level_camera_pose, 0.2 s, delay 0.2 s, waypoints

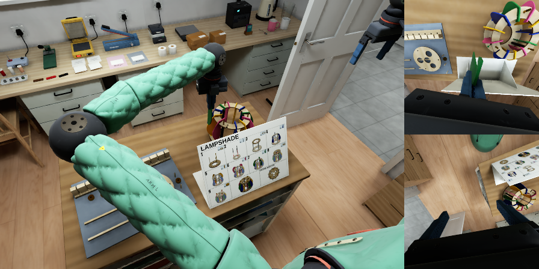R 602 434 746, 0 100 0, -95 0 -31, 110. L 56 639 701, 2 99 -12, 97 1 23, 3. Base. Camera 970, 2 76 65, 100 -3 0
R651608436500600500405500469110 L514660425502599488597501523003 B500500500

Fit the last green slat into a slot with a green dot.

R650609436500600500405500469110 L531664431496599487596500471000
